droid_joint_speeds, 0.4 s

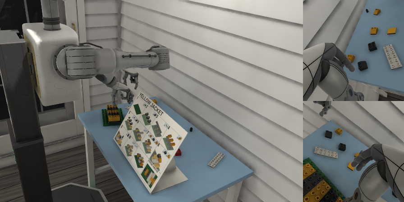R joints 85 9 -93 109 -134 95 -55, 410 109 866, 0 -1 -100, 100 -6 1, 76, tips 11 5 134, 25 98 135, 7 97 135, -11 44 67. L joints 17 51 -21 111 64 -67 -15, 583 323 847, -1 0 -100, -66 75 1, 35, tips 13 -15 134, 16 -84 136, 7 -47 80, -11 -44 71. Torso joints 752. Base. Camera -170 -1097 1572, 49 74 -46, 85 -52 6

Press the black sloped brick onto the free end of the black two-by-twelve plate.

[0.08, 0.60, -0.11, -0.03, -0.11, -0.88, -0.85, 0.30, 0.000, 0.003, 0.000, 0.000, -0.005, 0.000, 0.000, 0.000, 0.000, -0.001, 0.001, 0.003, 0.39, -0.28, -0.28, -0.45, 0.14, -0.02, -0.45, 0.67, 0.000, 0.000, 0.000, 0.000, 0.000, 0.000, 0.000, 0.000, 0.000, 0.000, 0.000, 0.000, -0.001, 0.000, 0.000, 0.000]
